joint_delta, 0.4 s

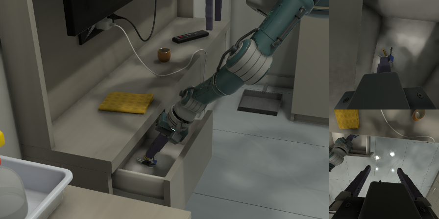R joints 94 7 -83 94 -86 97 -92, 295 17 349, 0 0 -100, 0 -100 0, 80. L joints 31 42 -75 70 13 -29 -2, 402 265 32, 57 0 -83, -77 -34 -53, 0. Torso joints 530. Camera -57 1306 762, 33 -82 -46, -93 -35 -3

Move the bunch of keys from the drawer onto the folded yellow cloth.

L509474493448510524489500
